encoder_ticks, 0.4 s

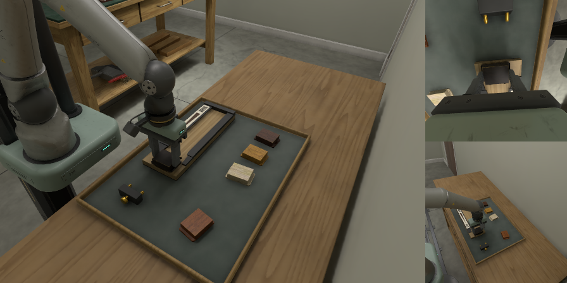R joints 2 11 14 120 -3 49 -76, 437 77 49, 0 1 -100, -100 0 0, 55. Torso joints 421. Camera 815 -337 578, -38 66 -65, 85 52 3
2071,2172,2209,3414,2013,2610,1183,55,421

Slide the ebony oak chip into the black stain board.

2034,2186,2224,3401,2004,2609,1240,45,421
